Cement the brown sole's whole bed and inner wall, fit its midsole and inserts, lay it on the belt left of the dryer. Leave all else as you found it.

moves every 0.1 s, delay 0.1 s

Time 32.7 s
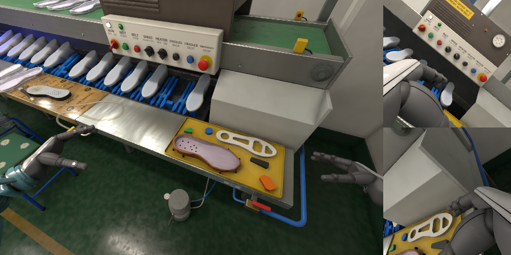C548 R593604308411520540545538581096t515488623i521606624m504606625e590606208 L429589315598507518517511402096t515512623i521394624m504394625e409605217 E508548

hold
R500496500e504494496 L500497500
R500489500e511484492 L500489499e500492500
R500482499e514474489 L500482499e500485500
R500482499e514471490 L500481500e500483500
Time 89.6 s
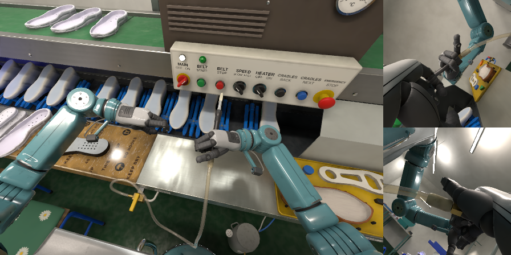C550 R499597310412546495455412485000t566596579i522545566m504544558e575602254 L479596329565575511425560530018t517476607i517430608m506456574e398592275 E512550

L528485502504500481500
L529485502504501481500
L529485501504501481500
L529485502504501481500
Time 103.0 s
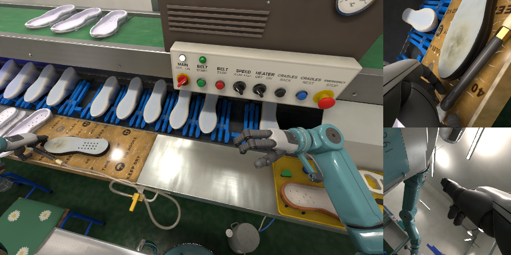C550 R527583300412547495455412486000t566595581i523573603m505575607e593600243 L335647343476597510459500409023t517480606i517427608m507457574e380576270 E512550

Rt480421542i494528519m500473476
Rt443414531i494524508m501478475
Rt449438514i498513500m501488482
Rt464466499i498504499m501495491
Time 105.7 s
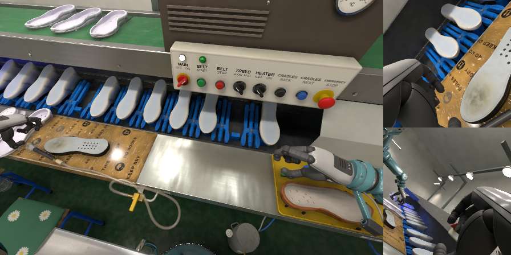C550 R554591297434564538443423530020t517521607i517569608m506544574e609593206 L356620341497600505473504404031t516485607i516422608m507457574e370567249 E512550

R526508497495517496500t500506498i502490496m500500498 L553499499499493489500
R526508497494518497500t500501500i500499500m501500500 L554501499499493489500e501504491
R526507497494518497500t501502500m500500501 L554500500498494489500
R525507497494518498500t501502501i499505502e504483474 L554500500498494488500
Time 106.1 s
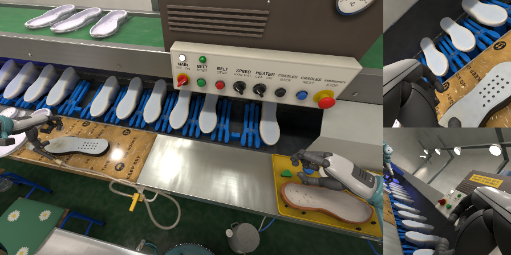C550 R566594296448571548450429550015t517524606i518565607m506543574e610587193 L379620341511599503483505402031t516485607i516422608m507457574e371568245 E512550

R525508498494518498500 L554500500499493488500
R526508498494518498500 L554500500499493489500
R526508498494518499500 L554500500498493489500
R526508498493518500500 L554500499498494489500
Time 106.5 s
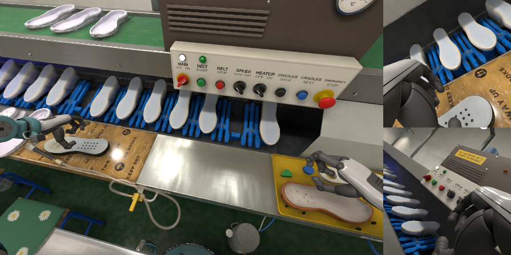C550 R576597296461576553462435566014t517526607i517568608m506543575e611582186 L400619341525597503492505400031t516485607i516422608m507457574e372571244 E512550

R526508498493518500500 L554500497499494489500
R526508497494518500500 L554500494499495492500
R525507497494518501500 L554501491499497494500
R526507498494518501500 L554500490499498496500
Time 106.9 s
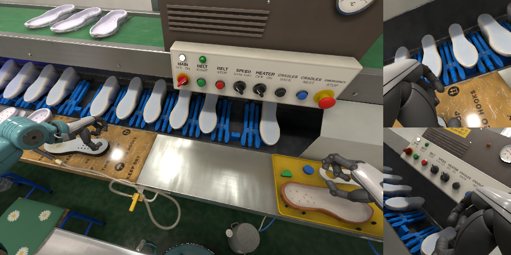C550 R588601294475581554482442579014t517527607i517568608m506543575e613574180 L423619339537593503500503400031t516485607i516422608m507457574e375577246 E512550

R527508499493518502500 L553500489499498496500
R527508499493519502500 L553500488500497496500
R527508498494519502500 L554500488500498496500
R527508498495518503500 L554500488499498496500
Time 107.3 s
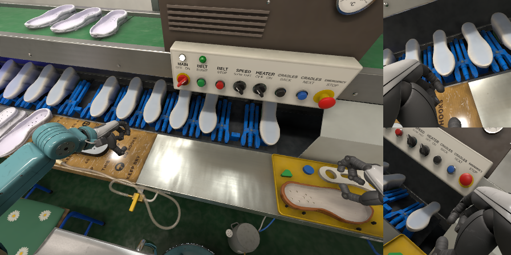C550 R599604294486585551505449586014t517527607i517568608m506543575e605582177 L446620334542591504504502400031t516485607i516422608m507457574e383588248 E512550

R527508499495518504500 L553500488499498496500
R527508499494518504500 L553500488499498496500
R527508498495518504500 L554500488500498496500
R527508498495518504500 L554500488500498496500
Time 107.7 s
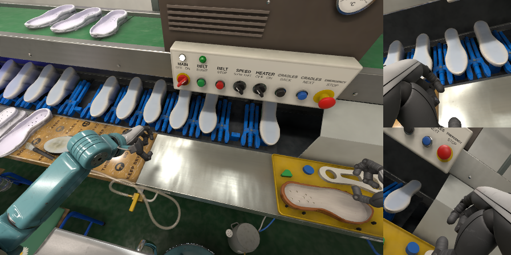C550 R611607293494588547531457585014t517527607i517568608m506543575e596591180 L468619328546588504507501400031t516485607i516422608m507457574e397600251 E512550

R527508498496518504500 L550500488499498497500
R527508499496518505500 L532499493499499498500
R526508499496518505500
R526508499497518505500
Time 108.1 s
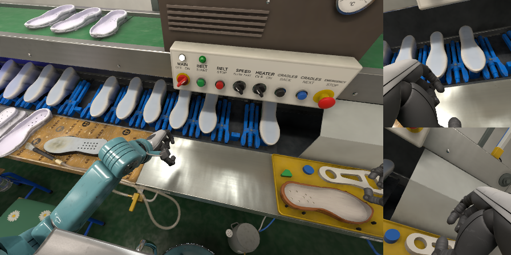C550 R623611292499591542555465576014t517527607i517568608m506543575e591598186 L485619325550587505510500400031t516485607i516422608m507457574e414609253 E512550

R527508498497518505500 L499501500
R528509499498518506500
R527509500498518506500
R526510502499518506500
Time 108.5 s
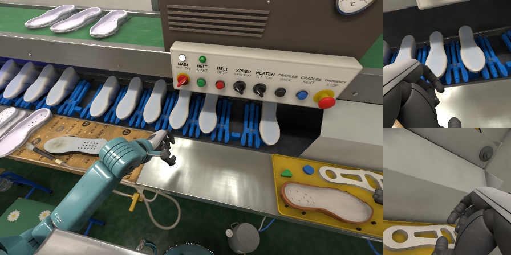C550 R634615291502592539576473560014t517527607i517568608m506543575e588603194 L485619325550587505510500400031t516485607i516422608m507457574e414609253 E512550

R525510503499518506500
R524511505499519506500
R522512508500519506500
R518514513501518505500
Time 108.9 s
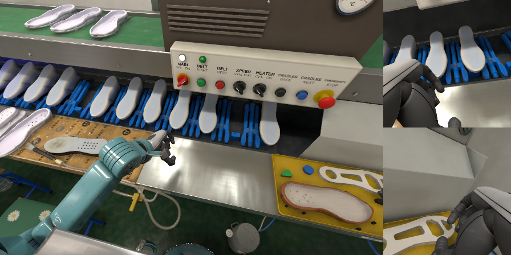C550 R645619293503593537591482537014t517527607i517568608m506543575e587607205 L485619325550587505510500400031t516485607i516422608m507457574e414609253 E512550

R515516516501518505500
R513516518501518506500
R512515518502517506500
R507510512501510503500
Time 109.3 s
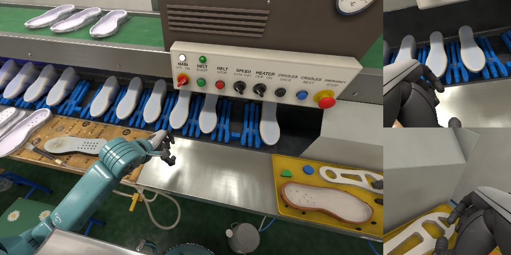C550 R651626299504592538599490512014t517527607i517568608m506543575e585609220 L485619325550587505510500400031t516485607i516422608m507457574e414609253 E512550

hold
R500500500500501500500
hold
R500500500 L500500500
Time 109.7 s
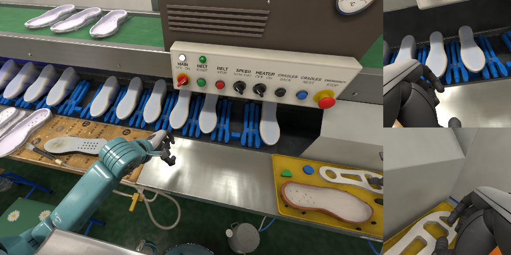C550 R652628301505592538600492505014t517527607i517568608m506543575e584609226 L485619325550587505510500400031t516485607i516422608m507457574e414609253 E512550

R503504504501504501500
R508511511502511503500
R511516518503516505500
R511517520503518505500
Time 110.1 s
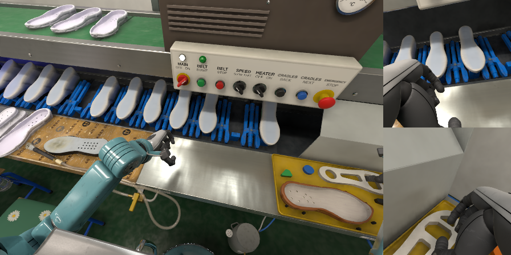C550 R655630305506592539600495495014t517527607i517568608m506543575e583608230 L485619325550587505510500400031t516485607i516422608m507457574e414609253 E512550

R508513516503514504500
R504506508
hold
hold
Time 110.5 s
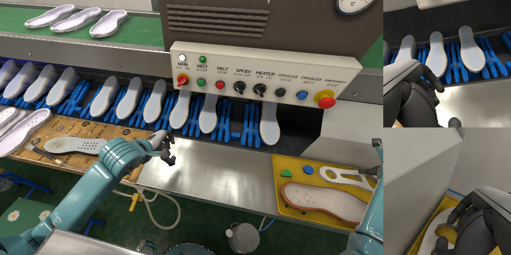C550 R658635310508591541598500480014t517527607i517568608m506543575e582606240 L485619324550587505510500400031t516485607i516422608m507457574e414609253 E512550

hold
R500509499500501500500
R499518499e501501494
R499522499e502501492
R500519499e504500492
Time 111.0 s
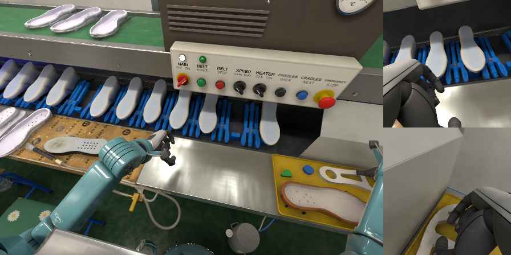C550 R658640310509591541598500479014t517527607i517568608m506543575e582606238 L485619325550587505510500400031t516485607i516422608m507457574e414609253 E512550

R499517499e503500495
R500513499e501501497
R500507500e500501500
hold
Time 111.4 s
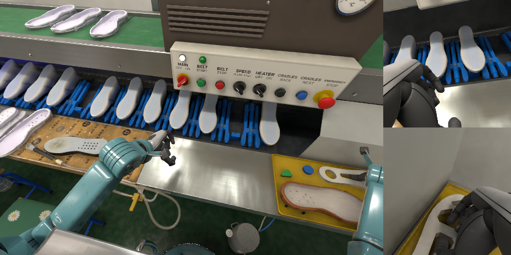C550 R657646309509591541598500479014t517527607i517568608m506543575e583607237 L485619325550587504509500400031t516485607i516422608m507457574e414609253 E512550

Rt499499499
R500500500t500503499i500497500
Rt500505500i500495500
hold
Rt500503500i501495500
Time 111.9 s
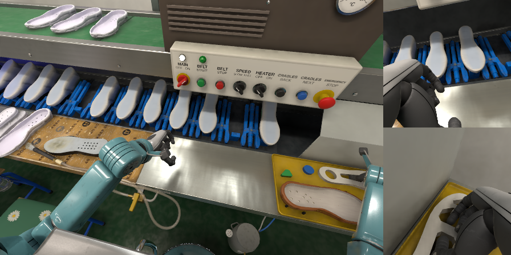C550 R657646309509591541598500479010t518530606i517565608m506543574e583607237 L485619325550587505510500400031t516485607i516422608m507457574e414609253 E512550

Ri501495500
Rt500501500i501495500
Rt500502500i500495500
Rt500500499i500498498
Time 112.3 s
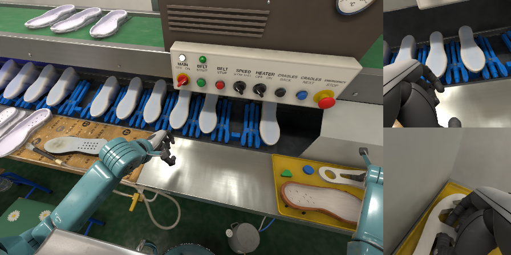C550 R657646309509591541598500479005t518531607i518560609m506543574e583607237 L485619325550587505510500400031t516485607i516422608m507457574e414609253 E512550

Rt501505497i501495496m500500497
Rt501509495i502491494
Rt501510495i502490495m500500497
Rt501511495i502489495m500500497
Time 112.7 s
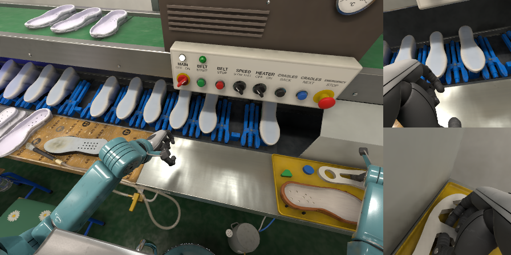C550 R657646309509591541598500479004t518532606i518559607m506544572e583607237 L485619325550587505510500400031t516485607i516422608m507457574e414609253 E512550

Rm500500497
Rm500500497
Rm500500497
hold
